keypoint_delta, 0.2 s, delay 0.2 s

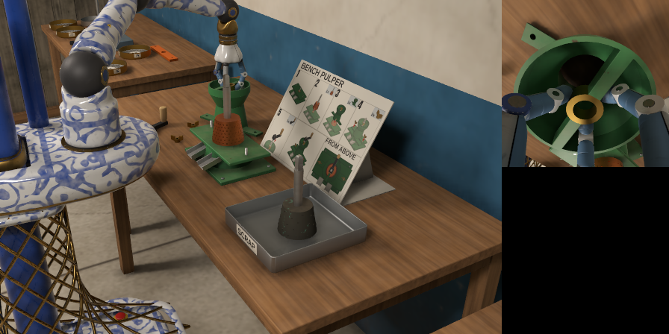R -78 641 1807, 0 100 -1, 76 0 -65, 31, tips 0 -24 146, 20 13 146, -19 12 146. Base. Camera 1564, -1 46 89, 100 1 0

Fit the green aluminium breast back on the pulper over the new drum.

R499411479513500491489500508t500527486i468479477m532481477 B500500500
